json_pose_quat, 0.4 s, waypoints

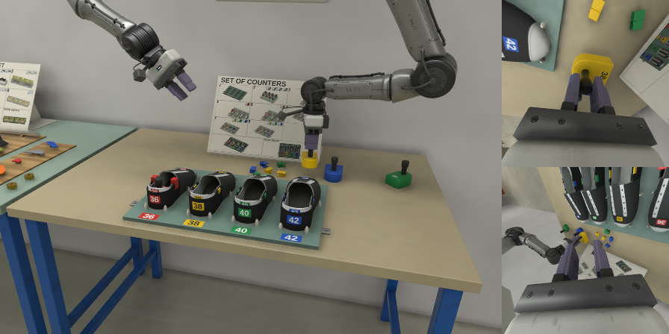R 160 -204 309, 0 70 -71, 0 -71 -70, 27. L -51 124 119, -1 0 -100, -99 -17 1, 20. Base. Camera 1134 217 538, -89 -22 -39, -24 97 2
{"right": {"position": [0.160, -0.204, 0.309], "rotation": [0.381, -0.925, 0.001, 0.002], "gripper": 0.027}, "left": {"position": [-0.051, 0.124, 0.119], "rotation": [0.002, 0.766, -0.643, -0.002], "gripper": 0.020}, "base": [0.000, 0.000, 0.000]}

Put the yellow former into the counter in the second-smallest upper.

{"left": {"position": [0.046, 0.034, 0.157], "rotation": [0.001, 0.752, -0.660, 0.000], "gripper": 0.000}}
